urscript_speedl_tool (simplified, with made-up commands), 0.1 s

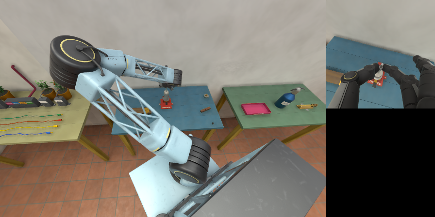R 28 657 746, -13 73 67, 96 -7 26, 3, tips 0 -14 174, 30 95 176, 0 12 177, -30 95 176. Camera 925, 0 80 60, 100 0 0

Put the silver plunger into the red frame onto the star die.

speedl(in_tool([-0.063, -0.006, 0.066, 0.00, 0.00, 0.00]), a=5)
rq_move(255)
set_thumb([0.000, 0.000, 0.000])
set_index([0.000, 0.000, 0.000])
set_middle([0.000, 0.000, 0.000])
set_ring([0.000, 0.000, 0.000])
